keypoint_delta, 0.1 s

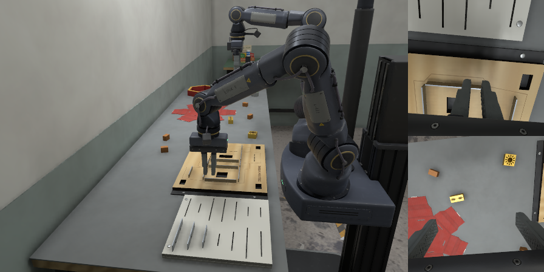R 145 236 1422, 0 100 0, -16 0 -99, 110. L 5 461 861, 0 100 1, -99 0 15, 14. Base. Camera 512, -1 37 93, 100 3 0

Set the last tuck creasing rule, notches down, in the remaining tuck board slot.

R500500500500500500500500500 L496500443501501498501501498 B500500500
